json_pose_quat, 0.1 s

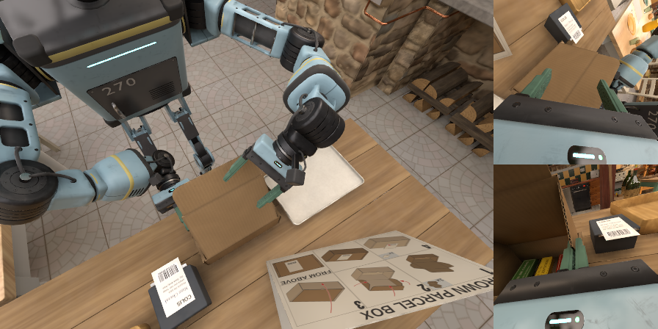R 531 -67 891, 99 -1 -13, -1 -100 3, 2. L 577 88 1042, -7 -73 -69, -79 -38 48, 87. Camera 747 -5 1508, -42 24 -88, 53 85 -2
{"right": {"position": [0.531, -0.067, 0.891], "rotation": [0.013, 0.751, 0.005, 0.661], "gripper": 0.002}, "left": {"position": [0.577, 0.088, 1.042], "rotation": [0.368, 0.818, -0.417, 0.148], "gripper": 0.087}}

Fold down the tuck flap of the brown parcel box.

{"right": {"position": [0.530, -0.066, 0.887], "rotation": [0.012, 0.760, 0.009, 0.650], "gripper": 0.000}, "left": {"position": [0.579, 0.089, 1.042]}}
